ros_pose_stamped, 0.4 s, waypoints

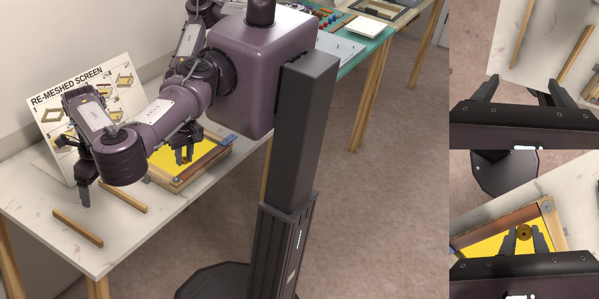R 240 55 87, 0 -1 -100, 33 94 -1, 27. L 268 388 166, 0 0 -100, 26 -97 0, 90. Base. Camera -576 1069 1131, 44 -66 -61, -80 -59 7
right_pose: {position: {x: 0.2402, y: 0.0550, z: 0.0875}, orientation: {x: -0.167, y: -0.986, z: 0.003, w: 0.000}}
right_gripper: {position: 0.0270}
left_pose: {position: {x: 0.2677, y: 0.3876, z: 0.1660}, orientation: {x: 0.992, y: 0.130, z: 0.001, w: 0.001}}
left_gripper: {position: 0.0898}
base: {forward: 0.0000, left: 0.0000, turn_left: 0.000}

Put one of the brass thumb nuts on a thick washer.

right_pose: {position: {x: 0.2408, y: 0.1133, z: 0.0814}, orientation: {x: -0.002, y: -1.000, z: 0.000, w: 0.001}}
right_gripper: {position: 0.0000}
left_pose: {position: {x: 0.2678, y: 0.3880, z: 0.1658}, orientation: {x: 0.992, y: 0.130, z: 0.002, w: 0.001}}
